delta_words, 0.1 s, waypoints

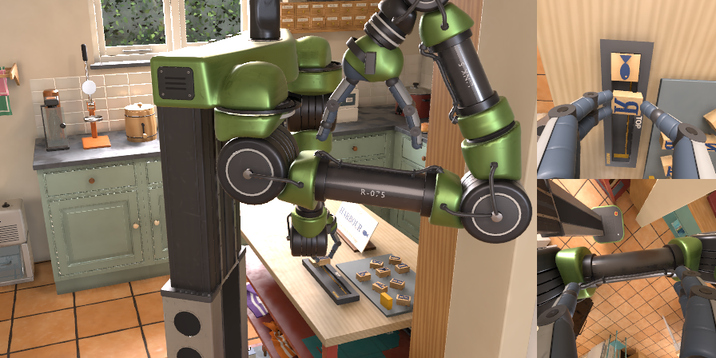R 156 232 858, 0 100 0, 96 0 -27, 126, tips 0 -75 146, 12 74 147, -12 74 147. L 178 903 1746, -1 100 -1, 96 2 29, 36, tips 0 27 145, 12 -27 146, -12 -26 146. Base. Camera 1791, 0 33 94, 100 1 0

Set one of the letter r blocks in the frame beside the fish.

R right 0 tipaway 0 L left 5 away 2 ccw 2 close 15t500485496i500514496m500513497 B501500500
